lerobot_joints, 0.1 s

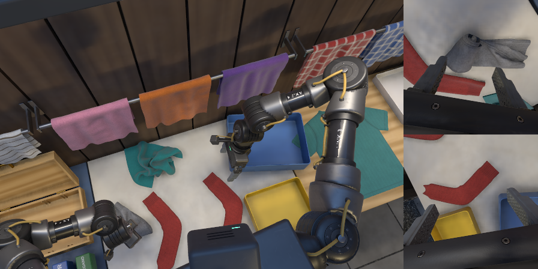R joints 102 41 -124 127 -48 -1 94, 393 -208 271, -7 29 -96, 97 -22 -14, 105. L joints 64 33 -110 122 -66 -45 -73, 343 202 103, 14 -5 -99, 90 41 11, 70. Torso joints 881. Camera 111 17 1284, 38 -17 -91, -39 -92 0
{"right_j1.pos": 102.0, "right_j2.pos": 41.5, "right_j3.pos": -124.3, "right_j4.pos": 127.2, "right_j5.pos": -47.8, "right_j6.pos": -1.1, "right_j7.pos": 93.8, "right_grip.pos": 95, "left_j1.pos": 63.8, "left_j2.pos": 33.2, "left_j3.pos": -110.0, "left_j4.pos": 121.8, "left_j5.pos": -66.2, "left_j6.pos": -44.6, "left_j7.pos": -72.6, "left_grip.pos": 64, "t1.pos": 880.8}

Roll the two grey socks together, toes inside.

{"right_j1.pos": 97.5, "right_j2.pos": 37.4, "right_j3.pos": -123.0, "right_j4.pos": 125.8, "right_j5.pos": -45.4, "right_j6.pos": -4.3, "right_j7.pos": 91.8, "right_grip.pos": 95, "left_j1.pos": 63.7, "left_j2.pos": 40.4, "left_j3.pos": -107.9, "left_j4.pos": 127.3, "left_j5.pos": -61.0, "left_j6.pos": -44.6, "left_j7.pos": -80.3, "left_grip.pos": 64, "t1.pos": 880.6}
